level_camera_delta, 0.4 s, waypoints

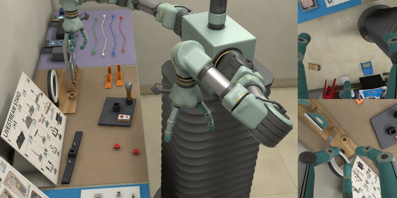R -347 878 1639, 1 100 0, 40 0 -92, 36, tips 0 -26 147, 22 13 147, -22 13 146. L 99 770 938, 0 100 0, -34 0 94, 142, tips 0 82 147, 71 -41 147, -71 -41 147. Base. Camera 1959, -1 59 81, 100 1 0

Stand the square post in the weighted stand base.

R445454525501458501501t500500500i500500500m500500500 L501500500500500500500 B499500500
